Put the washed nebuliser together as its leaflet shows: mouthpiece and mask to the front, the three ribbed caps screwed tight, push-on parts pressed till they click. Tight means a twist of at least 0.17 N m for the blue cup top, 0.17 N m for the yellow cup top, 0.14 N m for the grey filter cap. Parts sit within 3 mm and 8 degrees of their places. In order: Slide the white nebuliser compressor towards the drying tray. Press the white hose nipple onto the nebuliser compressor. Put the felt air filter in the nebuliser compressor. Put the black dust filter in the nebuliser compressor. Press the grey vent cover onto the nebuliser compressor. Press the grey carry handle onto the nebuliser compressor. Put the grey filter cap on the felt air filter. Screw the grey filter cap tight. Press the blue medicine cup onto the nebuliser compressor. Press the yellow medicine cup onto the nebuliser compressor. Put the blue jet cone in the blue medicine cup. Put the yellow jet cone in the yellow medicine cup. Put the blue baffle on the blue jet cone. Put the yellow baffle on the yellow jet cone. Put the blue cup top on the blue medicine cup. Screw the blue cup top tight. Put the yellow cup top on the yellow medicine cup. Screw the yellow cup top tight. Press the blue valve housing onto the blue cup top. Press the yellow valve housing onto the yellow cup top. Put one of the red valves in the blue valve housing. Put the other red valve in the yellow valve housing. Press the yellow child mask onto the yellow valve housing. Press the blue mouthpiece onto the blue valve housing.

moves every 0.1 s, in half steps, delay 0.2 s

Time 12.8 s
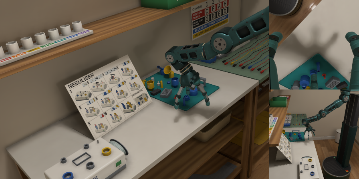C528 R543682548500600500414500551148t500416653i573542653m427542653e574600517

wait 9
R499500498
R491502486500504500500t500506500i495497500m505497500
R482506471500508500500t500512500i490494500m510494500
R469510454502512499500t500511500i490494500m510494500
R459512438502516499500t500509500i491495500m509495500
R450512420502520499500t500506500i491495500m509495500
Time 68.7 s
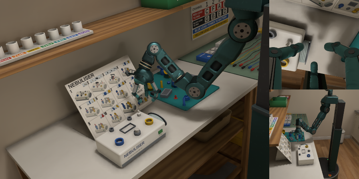C528 R492675557501600500589499546054t500465652i530518652m470518652e551660543

R531518605494516501500
R531520605492518502500
R531522605490518503500
R528522604491518505500
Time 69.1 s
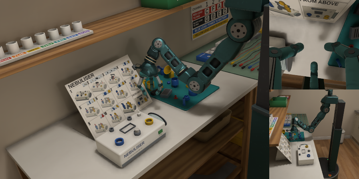C528 R498678577501600496593501537054t500465652i530518652m470518652e555659551

R527524605496520505500
R517526605499518503500
R505532600504516500500
R493538589510512497500
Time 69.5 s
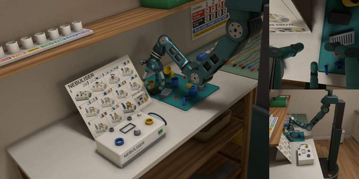C528 R504682599497599490597506524054t500465652i530518652m469518652e560656562

R483542569516506495500
R483542545515500493500
R486540523511498495500
R492530510
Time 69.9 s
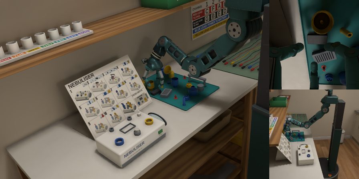C528 R504690618498600495599503515054t500465652i530518652m469518652e558649570

hold
hold
hold
hold
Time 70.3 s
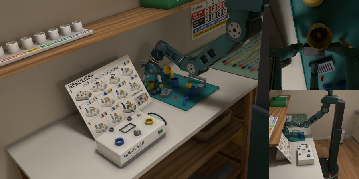C528 R502696621500600500599500516054t500465652i530518652m469518652e557648571

hold
R499500498
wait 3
R500508500502500499500
R503518501
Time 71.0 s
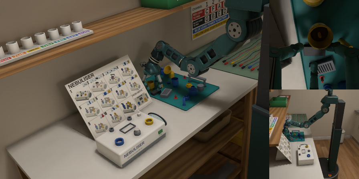C528 R502696621500600500599500516054t500465652i530518652m469518652e557648570

R503522501
R503520501t500502500i498499500m502499500
R500516500t500504500i496498500m504498500
R500512500
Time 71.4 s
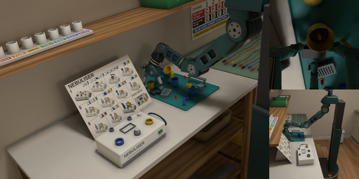C528 R502700621500600500599500516054t500465652i530518652m470518652e557649570

Rt500504500i496498500m504498500
R500502500t500504500i496498500m504498500
Ri496498500m504498500
Rt500504500i496498500m499500500
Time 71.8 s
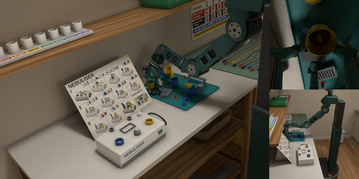C528 R502702621500600500599500516044t500469652i526515652m474515652e557649570

Rt500504500i501500500
Rt500504500
Rt500501500i496498499m505497499
Rt500503499i492495497m510494497
hold
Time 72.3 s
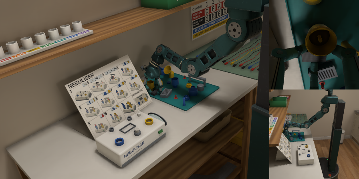C528 R502702621500600501599500516041t500474652i525514652m473516653e557649570

R500492500t500504498i493496498m510495497e498490501
R500478500i494496498m509495497e498476501
R500460500e498462501
R500448500e498456501
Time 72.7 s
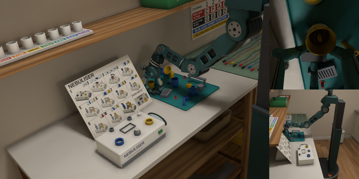C528 R502701621500600500599500516036t500475652i521512651m474515653e557648570

R500446500e498454501
R500452500e498454501
R500456500e500454500
R500456500e500456500
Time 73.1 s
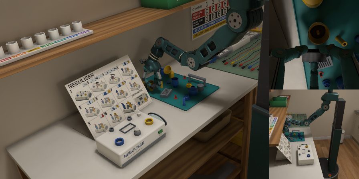C528 R502690621500600501599500516035t500475651i520511651m474515653e557640570

R502456499e500456500
R502458499e500456500
R500466500e500456500
R499480498e500468500
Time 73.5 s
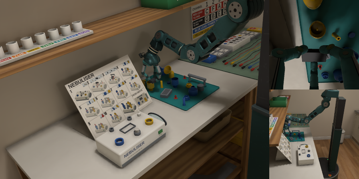C528 R502680621500600501599500516035t500475651i520511651m474515653e557628570

Re500488500
R500500500
hold
hold
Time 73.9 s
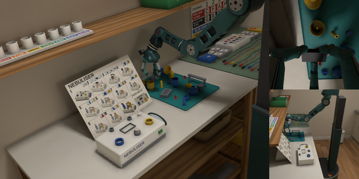C528 R502677621500600500599500516035t500475651i520511651m474515653e557624570

hold
R498496485497498502500
R494494466495496503500
R490492445493494504500
R484490432493494504500
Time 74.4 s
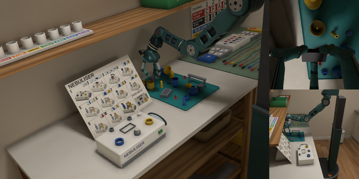C528 R502677619499600499599501517035t500475651i520511651m474515653e558625568

R479492415494494501500
R471492403497494499500
R467492396501496497500
R464492395502498496500
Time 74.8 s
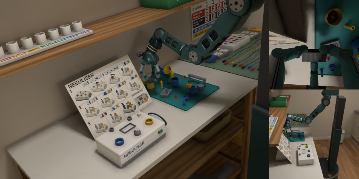C528 R499675606497600495598504521035t500475651i520511651m474515653e558630562

R462494395504500495500
R460496396504502495500
R459496398505502497500
R459496398504502500500
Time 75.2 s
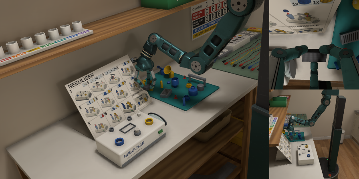C528 R490674581500600498597500523035t500475651i520511651m474515653e556637546

R461496397
R460496396
R461498397
R461500397497500499500
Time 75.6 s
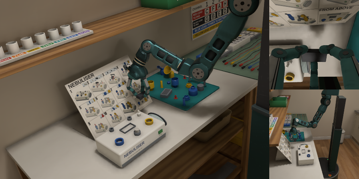C528 R482673560501600501598499521035t500475651i519511651m474515653e554639536

R461500397
R463500396496498500500
R464498398
R466498401499498503500
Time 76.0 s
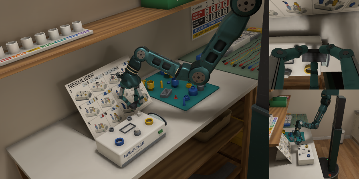C528 R474673538502600500598498521035t500475651i519511651m474515653e550638527

R471504414501498502500
R476512430501498502500
R485522456501498502500
R494526478
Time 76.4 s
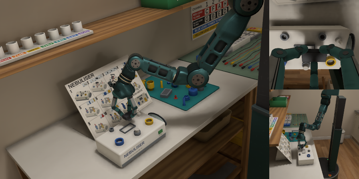C528 R467673518501600499597499523035t500475651i519511651m474515653e546636520

R499518494
hold
hold
hold
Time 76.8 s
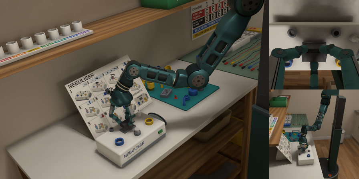C528 R465677513501600500597499524035t500475651i519511651m474515653e546636519

R498504501498498497500
R497508502496496493500
R498512504497496495500
R499516503
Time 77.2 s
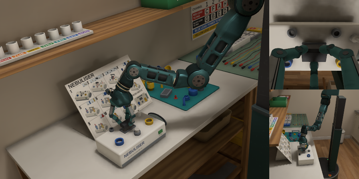C528 R465678513501600499597499524035t500475651i519511651m474515653e546636519

R502516499
R502514499
R500512500
R500510500
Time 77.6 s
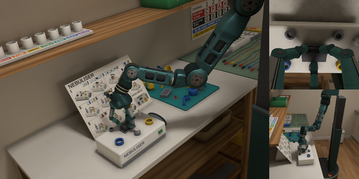C528 R465681514504600498597497526035t500475651i519511651m474515653e545635519

hold
R500502500
hold
hold
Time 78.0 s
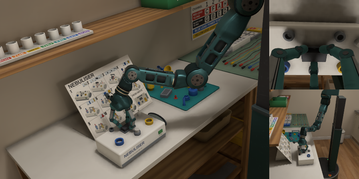C528 R465683514504600498597497526035t500475651i519511651m474515653e545635519

R500500500t500502499i498499499m508495497
R500502500t500496500i503502500m503498498
Rt500491501i510505501m497502499
Rt500489502i511506502m496503500
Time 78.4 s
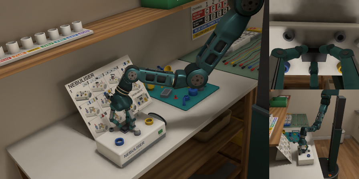C528 R465683514504600498597497526035t500475651i519511651m474515653e545635519

Rt500490501i511506501m495503500
Rt500495501i508505501
Rt500499500i503502500m499501500
Ri499500500
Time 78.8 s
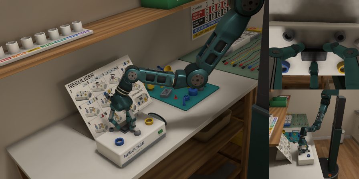C528 R465683514503600498597497526053t500465652i529517652m470517652e545636519

R500496500
R500484500
R501468502
R506454513500502500500
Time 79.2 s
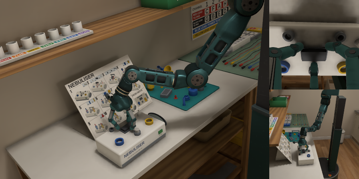C528 R465683514504600498597497526056t500464653i532518653m469518652e545635519

R514452531501506502500
R528468558501512502500
R540490581501516502500t500497500i503501500m498501500
R547506593501518502500t500492500i507504500m493504500
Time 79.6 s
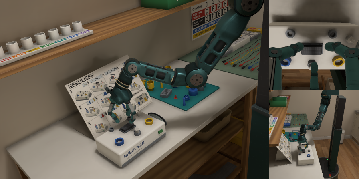C528 R467674518502600498597498523056t500464653i531518653m469518652e546636522

R548512595501518502500t500489500i509505500m491505500
R548512595503518501500t500492500
R550512594502518499500
R552514593502520499500i502501500m498501500
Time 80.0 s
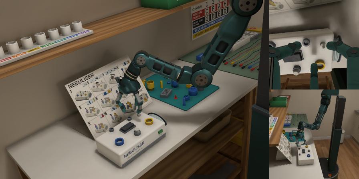C528 R477675538500600498600500510072t500455653i538522653m462522652e555641528

R553516594502520499500
R552516593502520499500
R553518592501518497500
R553518592502518499500
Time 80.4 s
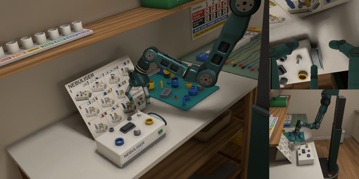C528 R486677555500600499600499497077t500453653i540523653m460523652e561643532

R553518592500520500500
R553520592500520500500
R555520591503520501500
R555520591503520501500
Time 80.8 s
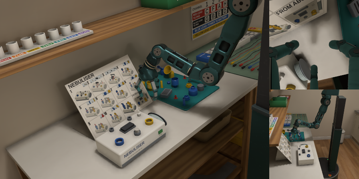C528 R498681574501600499599499483077t500453653i540523653m460523652e566644537

R556520588502522499500
R555520586503522501500
R554524582503520501500
R546528568500518500500
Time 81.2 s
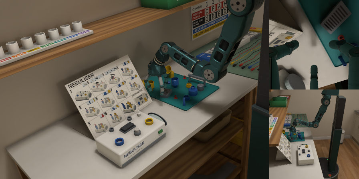C528 R509685594500600499595499468077t500453653i540523653m460523652e570644542

R535532554502516499500
R521532534502510499500
R510530517
R503518505
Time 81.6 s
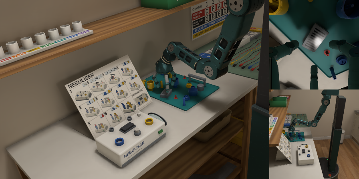C528 R520692609500600500589500455077t500453653i540523653m460523652e573642548

hold
hold
hold
R499510498501502502500
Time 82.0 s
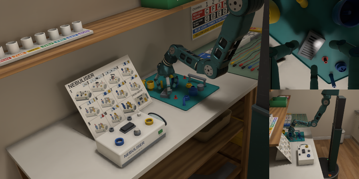C528 R521696611500600500589500454077t500453653i540523653m460523652e573642548

R501522497
R501526497
R500524500t500503500i498499500m502499500
R500520500t500505500i496497500m504498500
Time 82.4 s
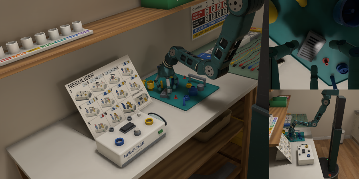C528 R521699610500600500589500454077t500453653i540523653m460523652e574643547

R500516500t500505500
Rt500505500i496497500m504498500
Rt500505500i496497500m504498500
Rt500505500i496497500m504498500
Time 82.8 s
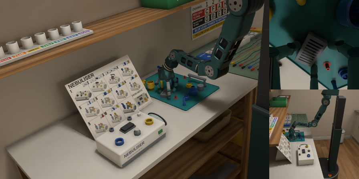C528 R521702610500600500589500454068t500458653i537521653m463521652e573643547

Rt500505500i495497500m504498500
Rt500500499i499500500m504498500
Rm504497500
Rm505497500
Rm505497500
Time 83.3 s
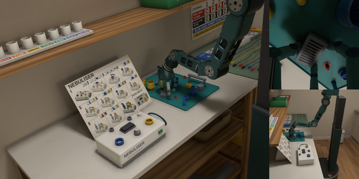C528 R520702610500600500589500454062t500460653i534520653m466520653e573643547

Rt500500501m505497500
Rm505497500
Rm506497499
Rt500501499m506497499
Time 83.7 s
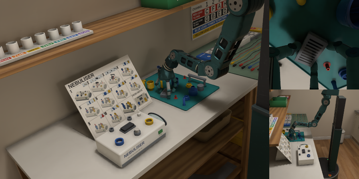C528 R521702610500600500589500454061t500459652i534520653m469518653e573643547

Rt500501499m506496499
hold
Rt500501500m506497500
Rt500501500m506497499
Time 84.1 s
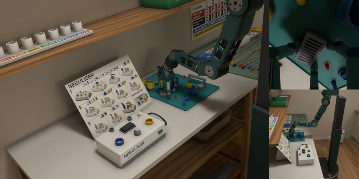C528 R521702610500600500589500454060t500457653i534520653m471516653e573643547

Rt500501500m507496499
Rm507496499
Rt500501500m507496499
Rm507496499
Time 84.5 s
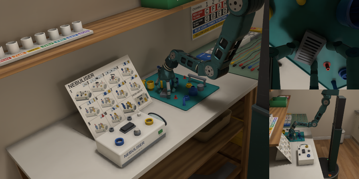C528 R521702610500600500589500454060t500455653i534520653m474515654e573643547

Rm508496499
Rt500501500m508495499
Rt500501499m508495498
Rm509495498
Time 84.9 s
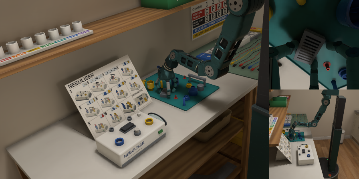C528 R521702610500600500589500454059t500453653i534520653m476514654e573643547

R498492501t500501500m509495498
R498476501t500501500m509495498
R494462494499490498500t500501500m509495498
R490456483496474498500t500500499m509495498
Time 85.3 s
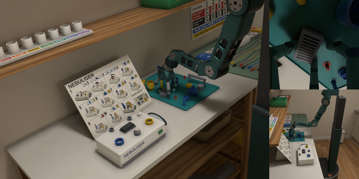C528 R521702610500600500589500454058t500451653i534520653m480512655e573643547

R483458475495456496500m509495498
R478466471497442495500t500500499m509495498
R474474469501434497500t500501500m509495498
R471480468503430501500t500501500m509495498
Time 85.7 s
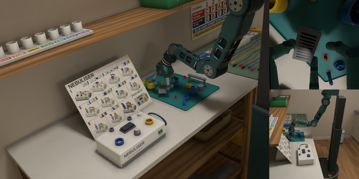C528 R518692607502600498597498475058t500446652i534520653m484509655e571641550

R471482471505428501500t500501501m509495498
R471484471509426504500t500502500i498499499m506497497
R469488472514428503500t500507500i494496498m509495494
R468490475518430506500t500511499i491495497m511493492
